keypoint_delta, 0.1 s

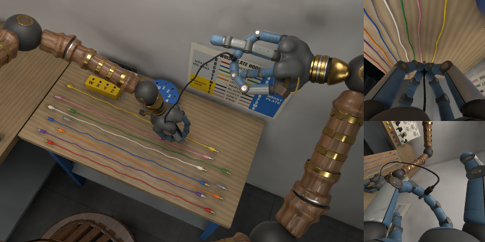R 146 592 470, -86 34 37, 23 -40 89, 7, tips 0 -15 162, 116 0 176, 0 12 160, -124 0 174. L 46 1152 519, 44 88 -17, -29 32 90, 9, tips 0 14 179, 14 0 178, 0 -15 179, -14 0 178. Base. Camera 1243, 4 89 45, 100 -5 0

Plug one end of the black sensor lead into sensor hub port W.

R499500500503499507500505494t500509493m500489492r494500496 L473459514502497491497503507t500485491i481501488m498521486r522499487 B500500500
